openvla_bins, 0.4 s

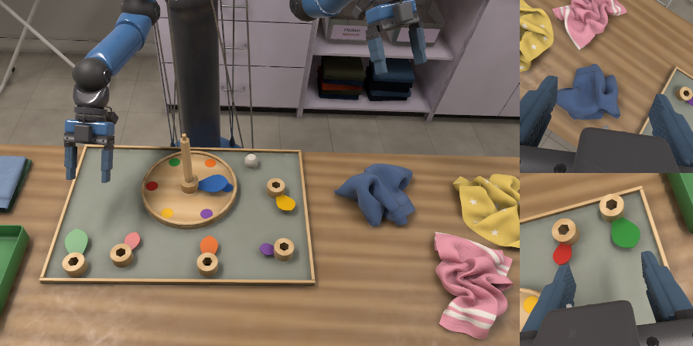R -387 6 970, -8 99 12, -100 -8 0, 68. L 300 -235 918, 25 95 18, -90 29 -32, 94. Base. Camera 927, 6 -64 -76

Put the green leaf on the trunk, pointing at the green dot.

128 128 128 128 128 128 185 128 128 128 128 128 128 255 163 188 128
